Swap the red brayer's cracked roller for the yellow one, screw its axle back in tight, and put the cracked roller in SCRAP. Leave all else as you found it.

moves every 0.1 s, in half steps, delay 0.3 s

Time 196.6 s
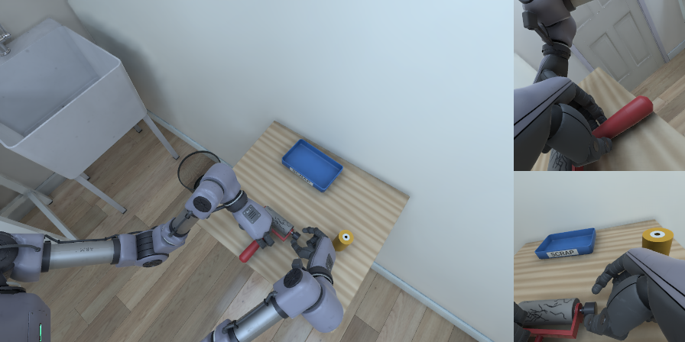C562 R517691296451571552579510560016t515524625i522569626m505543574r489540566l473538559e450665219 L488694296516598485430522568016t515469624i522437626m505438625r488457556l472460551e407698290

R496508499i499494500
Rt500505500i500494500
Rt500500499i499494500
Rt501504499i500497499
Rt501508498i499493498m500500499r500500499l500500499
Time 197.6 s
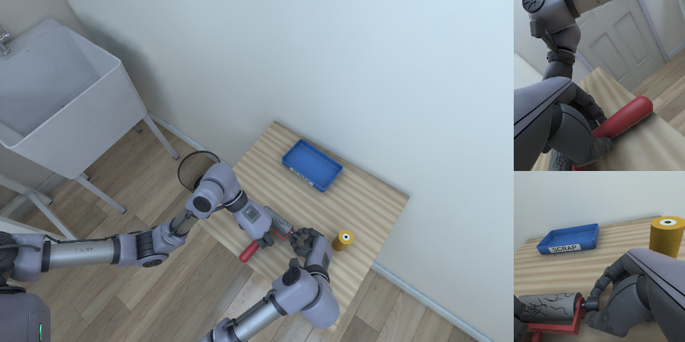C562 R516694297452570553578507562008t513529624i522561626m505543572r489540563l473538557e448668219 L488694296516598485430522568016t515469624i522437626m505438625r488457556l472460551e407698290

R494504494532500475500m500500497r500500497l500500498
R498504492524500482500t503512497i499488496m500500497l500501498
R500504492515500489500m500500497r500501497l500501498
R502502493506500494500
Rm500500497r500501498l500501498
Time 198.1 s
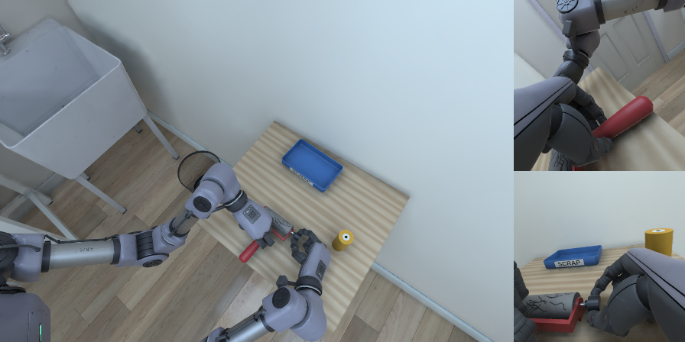C562 R516694296467564569576475559007t513530624i522562626m505544567r489540559l473538554e441685215 L488694296516598485430522568016t515469624i522437626m505438625r488457556l472460551e407698290

hold
hold
R505502490t503512497m500501499r500501499l500501499
R515502481
R530502468500502500500
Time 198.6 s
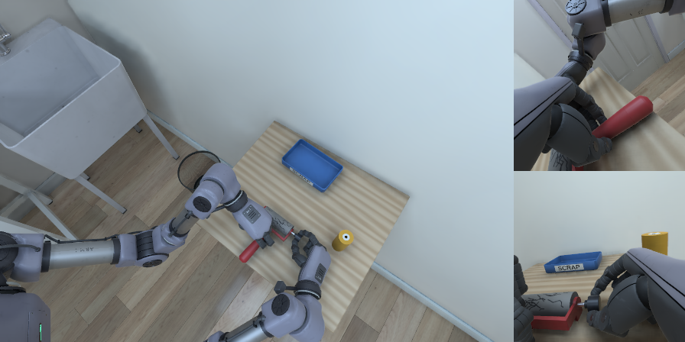C562 R517694296468563571576471559008t514530624i522562626m505544563r488542557l472540552e441686214 L488694296516598485430522568016t515469624i522437626m505438625r488457556l472460551e407698290

R541502458500504500500
R551502448500504500500
R552500446500504500500 L495522497
R550502446500504500500 L497516499
R546502452500504500500 L500508500
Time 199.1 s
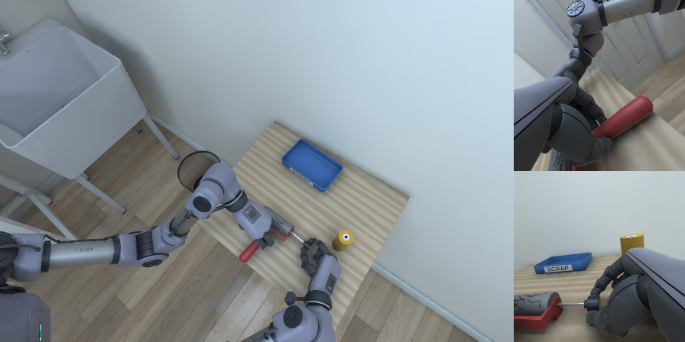C562 R526694288470562572577471557008t514530624i522562625m505544563r488543556l472540551e448683208 L488694296516598485430522568016t515469624i522437626m505438625r488457556l472460551e407698290

R536502461500504500500 L500506500
R524500476 L500504500
R512500490 L497502497
L496502493
L493504490
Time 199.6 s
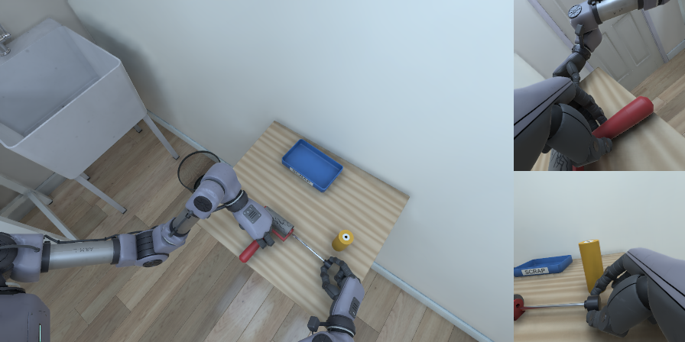C562 R537694277472562573579471555008t514530624i522562625m505544563r488543556l472540551e455676201 L488694296515598485430521568016t515469624i522437626m505438625r488457556l472460551e408697291

L490504488t504469487i499517494m500514494
L491502492t501489497i500506498m500505498
R499502498 L494500495t500501500i500499500m500499500
hold
Li500499500
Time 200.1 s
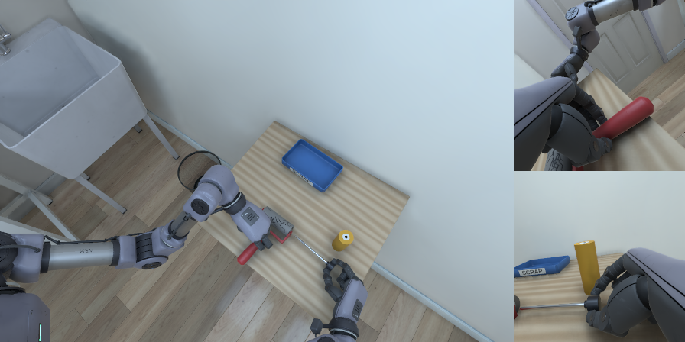C562 R538694276472562573579471555008t514530624i522562625m505544563r488543556l472540551e456675201 L487694294515598485429521568017t515469624i522437626m505438625r488457556l472460551e407698289

Lt500500499m500499500
Lt500502500i500497500m500498500
Lt500506500i501493500m500493500r500501503l500501502
Lt501509500i501491499m500490500r500502506l500501504
R501500502 Lt500509500i501492499m500490500r500503507l500501505
R503500503 Lt500505500m500495500r500502506l500501505
Li500498500r500501504l500501504
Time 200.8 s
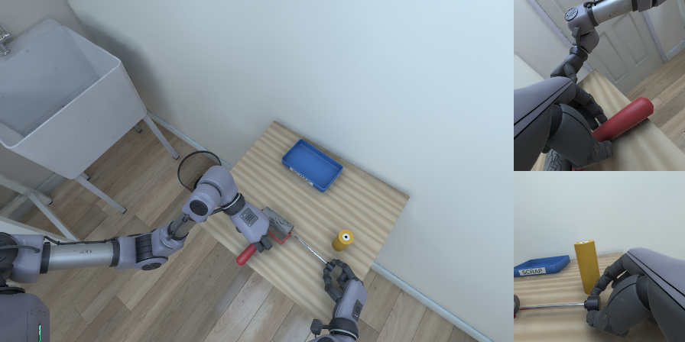C562 R537694276472562573579471555008t514530624i522562625m505544563r488543556l472540551e456675201 L486694294515598485429521568026t515474624i522432626m505433625r488457556l472460551e407699289

Lr500500503l500501503
Ll500501502
hold
R501500497 L500496500500498500500
R505500490t504513497 L501484502499494503500
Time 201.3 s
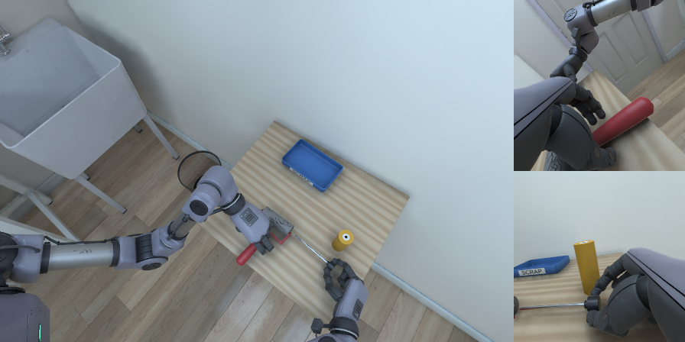C562 R538694277472562573579471555008t514530624i522562625m505544563r488543556l472540551e456674201 L486694294515598485429521568043t515482624i523424625m505424625r489460565l473462559e407699289

R509500482 L504470505495484506500
R514498472 L511456513492466513500
R518498469 L516452524486446521500
R513500475 L518454532481430527500
R508502485 L518466538477420526500
L518476543476414524500
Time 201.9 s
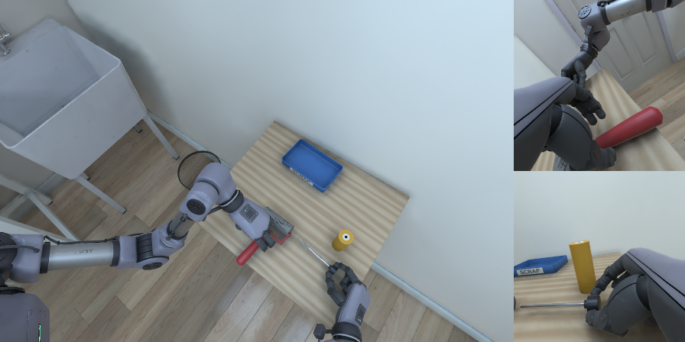C562 R539694273472562573579471555008t515530625i522562626m505544563r488543556l472540551e457673199 L487688295512598484420519557043t515482624i523424625m505424625r489460566l473463559e409696289

R499500498 L517488541476414518500
L519496540478412515500
L516506539478414511500
L516516539478414505500
L513522534482424502500
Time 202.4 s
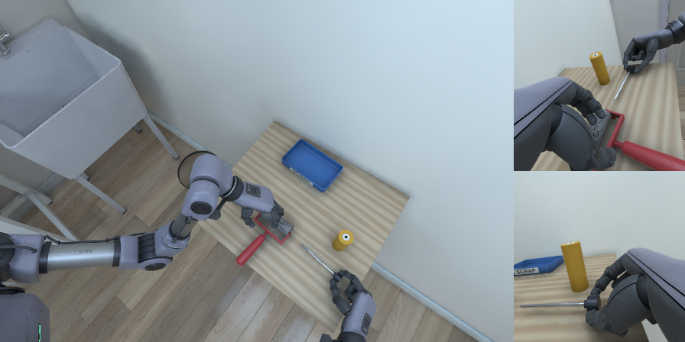C562 R541694269472562573579471555008t515530625i522562626m505544563r488543556l472540551e459672197 L492680306509594468402502479043t515482624i523424625m505424625r489460566l473463559e415690286

L508520525487444500500
L507516515494464500500
L502508506497484499500
hold
hold
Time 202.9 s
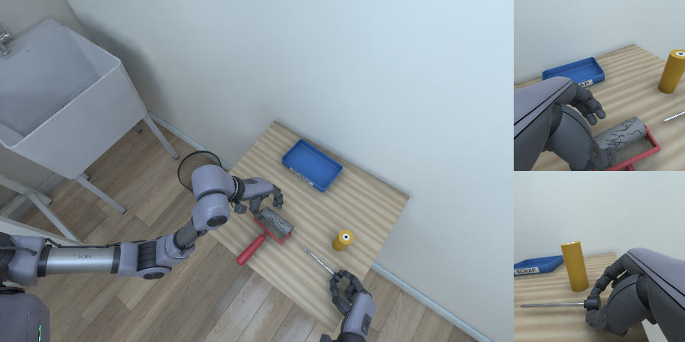C562 R541694269472562573579471555008t515530625i522562626m505544563r488543556l472540551e459672197 L496683313527589463432490427043t515482624i523424625m505424625r489460566l473463559e414691281

hold
L499518498
L499534496
L496538495
L497532497
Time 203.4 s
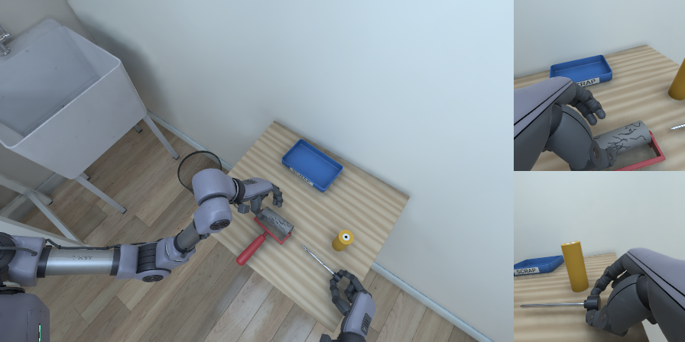C562 R541694269472562573579471555008t515530625i522562626m505544563r488543556l472540551e459672197 L497684314530588464438490422043t515482624i523424625m505424625r489460566l473463559e414692280

L499524498
Rt502513497 L502516499t500499500i500501500m500501500
L499510498t500496500i500505500m500505500
L497506499t500493500i499508500m500508500
Lt500496500i500504500m500505500
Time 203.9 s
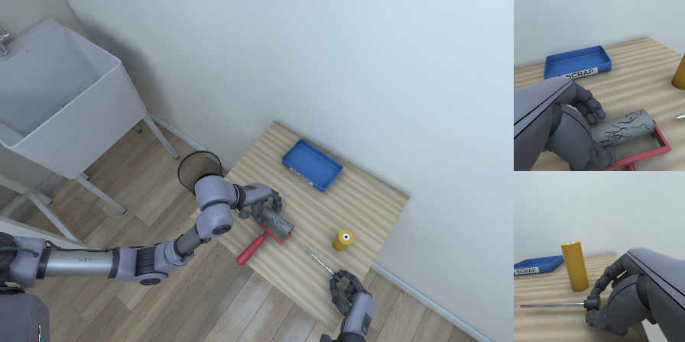C562 R541694269472562573579471555008t515530625i522562626m505544563r488543556l472540551e459672197 L496692313530588464438490423042t515482624i523424625m505424625r489460566l473463559e411696278

L500502500t500502500m500499500
Lt501486497i500506499m500506498r500500499l500500499
Lt503470490i499514496m500514494r500500497l500500498
L500500500t504459483i498521494m500520492l500500497
Lm500520492r500500497
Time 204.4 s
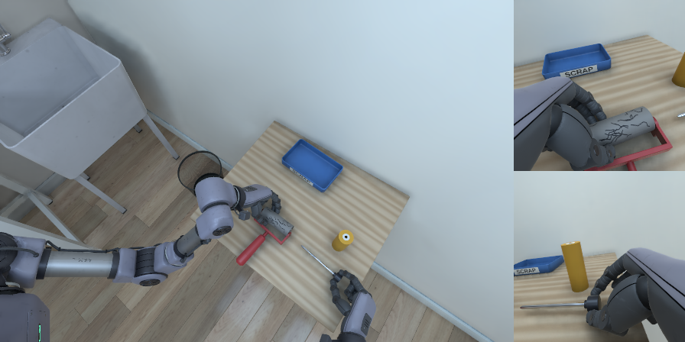C562 R541694269472562573579471555008t514530625i522562626m505544563r488543556l472540551e459672197 L496693313530588464438490423035t515479624i523429625m505429625r489460566l473463559e410697278

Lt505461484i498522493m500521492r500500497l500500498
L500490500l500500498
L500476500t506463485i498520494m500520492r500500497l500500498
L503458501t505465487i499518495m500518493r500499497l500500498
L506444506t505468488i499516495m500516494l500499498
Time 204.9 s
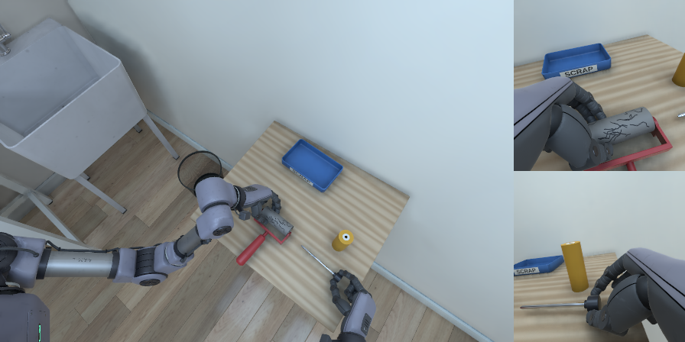C562 R541694269472562573579471555008t514530625i522562626m505544563r488543556l472540551e459672197 L496693313530588464438490423030t514475624i523430625m505430625r489460562l473463556e410697278

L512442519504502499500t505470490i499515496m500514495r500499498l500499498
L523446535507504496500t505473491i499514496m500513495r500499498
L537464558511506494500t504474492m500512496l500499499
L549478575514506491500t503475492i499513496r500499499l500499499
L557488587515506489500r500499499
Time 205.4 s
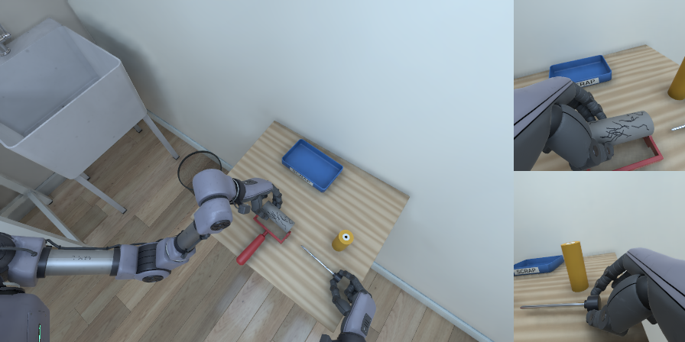C562 R541694269472562573579471555008t514530625i522562626m505544563r488543556l472540551e459672197 L498682315530589465437491423030t514476624i523430625m505431625r488459558l473462553e415691281

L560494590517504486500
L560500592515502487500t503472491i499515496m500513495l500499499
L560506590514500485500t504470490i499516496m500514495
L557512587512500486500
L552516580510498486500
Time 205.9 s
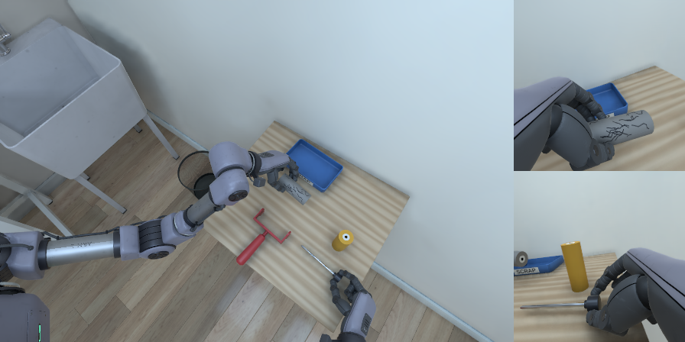C562 R541694269472562573579471555008t514530625i522562626m505544563r488543556l472540551e459672197 L511676334535590474433505426030t515476624i523430625m505431625r488457556l472461551e419680295

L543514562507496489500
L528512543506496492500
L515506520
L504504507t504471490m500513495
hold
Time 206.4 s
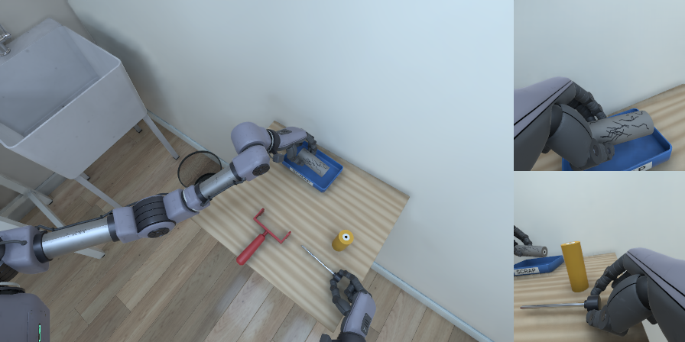C562 R541694269472562573579471555008t514530625i522562626m505544563r488543556l472540551e459672197 L526679357545588482434518427030t515476624i523430625m505431625r488457555l472460551e422663306

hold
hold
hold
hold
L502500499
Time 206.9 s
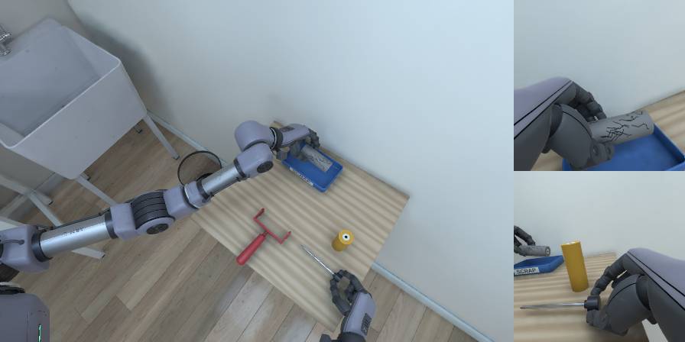C562 R541694269472562573579471555008t514530625i522562626m505544563r488543556l472540551e459672197 L527680358546587483435520427030t515476624i523430625m505431625r488457555l472460551e422662306

hold
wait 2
L501514502
L501532502
L501548504
L501550504
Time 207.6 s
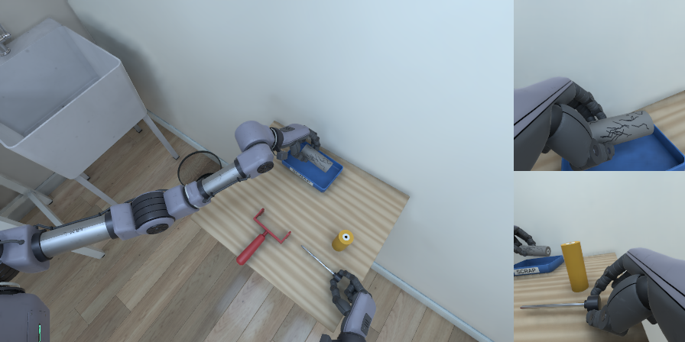C562 R541694269472562573579471555008t514530625i522562626m505544563r488543556l472540551e459672197 L528681358546587484435520427030t515476624i523430625m505431625r488457555l472460551e422662306

L501540504
L501524502t503478494i499512497m500510497
L500510500t501492498i500504499m500503499
L500504500t500501500i500499500m500500499
Lm500499500
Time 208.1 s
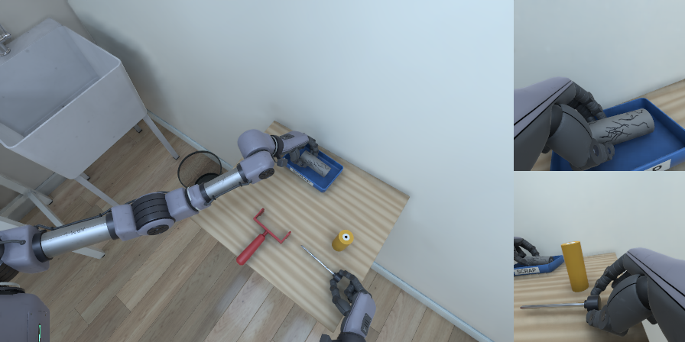C562 R541694269472562573579471555008t514530625i522562626m505544563r488543556l472540551e459672197 L528691359546587483435520427030t515476624i523430625m505431625r488457555l472460551e421664306

Li500499500
Lt500500499i500499500m500499500
Lt500502500i500497500m500498500
Lm500497499
Li500499500m500498500
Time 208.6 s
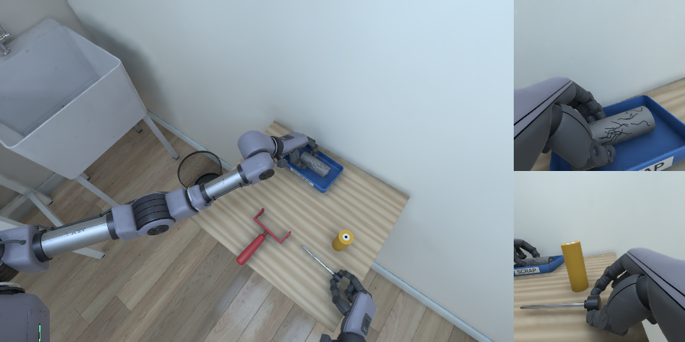C562 R541694269472562573579471555008t514530625i522562626m505544563r488543556l472540551e459672197 L528692359546587483435520427035t515478624i523428625m505429625r488457555l472460551e421665306

Lm500499500r500501503l500501503
Lr500502506l501502505
Lr500503507l501502506
L500498500r500502506l500501505
L500490500r500500505l500500504
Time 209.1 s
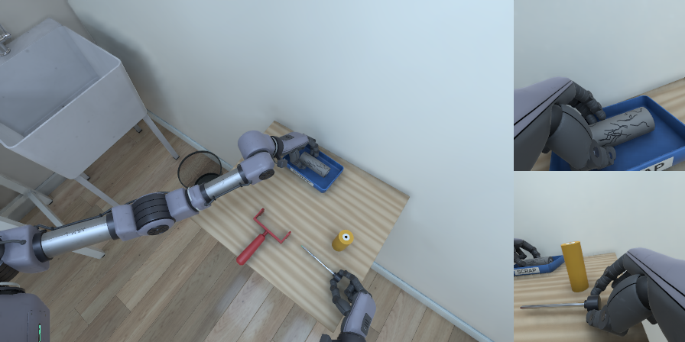C562 R541694269472562573579471555008t514530625i522562626m505544563r488543556l472540551e459672197 L528692359546587483435520427039t515480624i523426625m505426625r488458557l472461552e421665306

L499478498502502499500l500500502
L499460498502504499500l500500501
Rt504513496 L500448492505508503500t500502500i500498500m500498500
L497446470516520503500t500505500i501494500m500494500
L492460442525534505500
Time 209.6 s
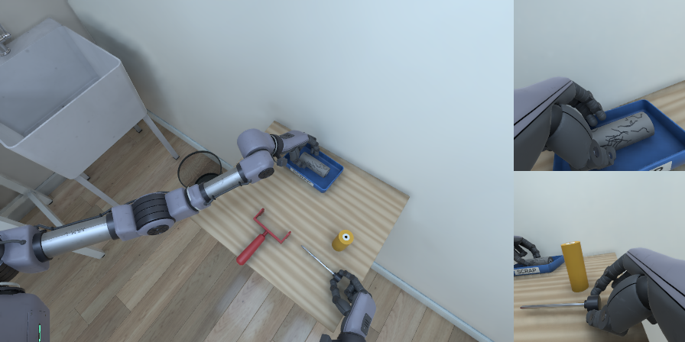C562 R541694269472562573579471555008t514530625i522562626m505544563r488543556l472540551e459672197 L528688359546587484434521428039t515480624i523426625m505426625r489460566l473462559e421664306

L486478414534550508500
L484484396543560510500
L483490392548564506500
L483492392549564501500
L480496395551564496500
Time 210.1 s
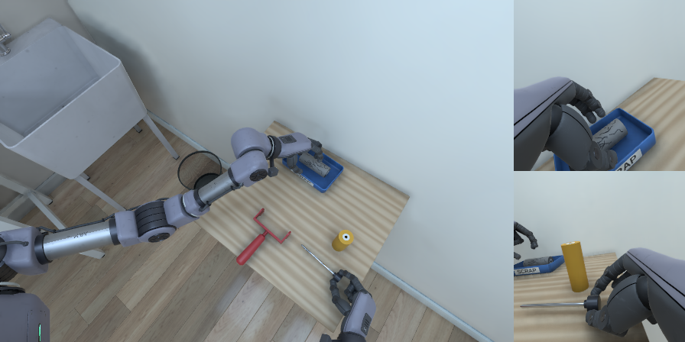C562 R541694269472562573579471555008t515530624i522562626m505544563r488543556l472540551e459672197 L524678342537593493413532462050t515485624i523421625m505420625r489460566l473462559e420672300

L481498399552566492500
L479500402553566489500
L481500407553564488500
L489502413552562486500
L502504420553562481500
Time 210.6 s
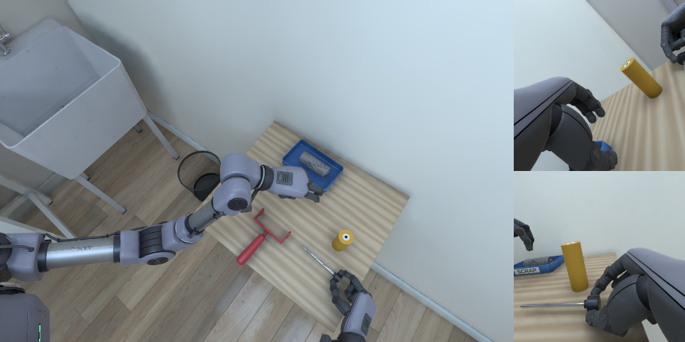C562 R541694269472562573579471555008t515530624i522562626m505544563r488543556l472540551e459672197 L520676319542590513411538525050t515485624i523420625m505420625r489460566l473462559e418683290

L523504434553560475500
L541508445553560469500
L553506456552558465500
L554506464548554466500
L542504474537542472500
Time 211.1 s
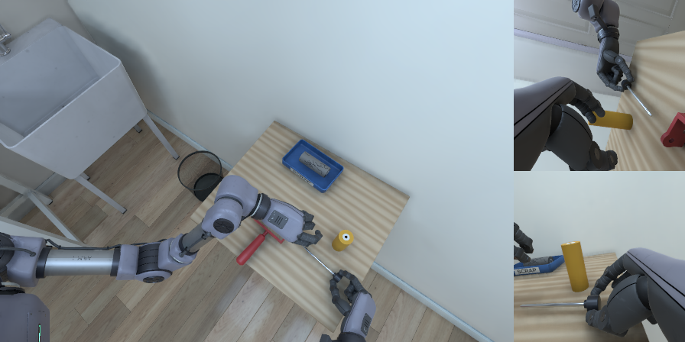C562 R541694269472562573579471555008t515530624i522562626m505544563r488543556l472540551e459672197 L521676298568570523448523582050t515485624i523420625m505420625r489460566l473462559e417688279

L527504485524526482500
L514502491512512490500
L505502496503504497500
Rt502513496
hold
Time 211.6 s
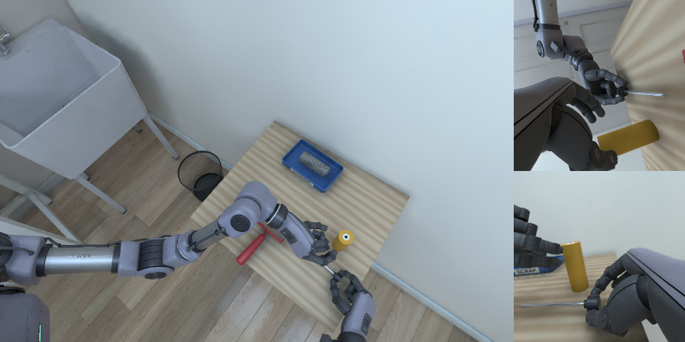C562 R541694269472562573579471555008t515530624i522562626m505544563r488543556l472540551e459672197 L533677291589544513485501599050t515485624i523420625m505420625r489460566l473462559e419684281

hold
hold
L516506503
L533514506
L540514508
